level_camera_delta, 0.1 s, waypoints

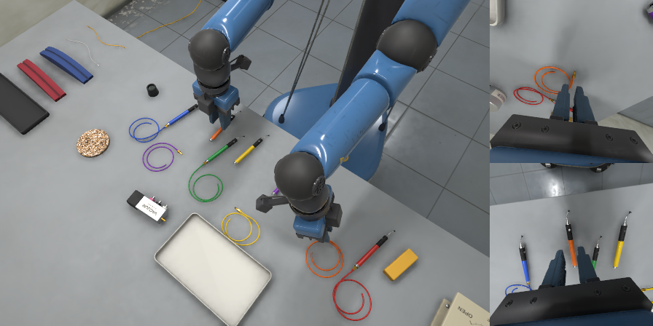R -79 677 488, 0 100 -1, 82 0 -57, 25. L 143 674 202, 32 94 -11, 33 0 94, 12. Camera 1518, -2 88 48, 100 3 0

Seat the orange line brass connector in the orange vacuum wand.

R500504500500500500500 L500504500501501500500
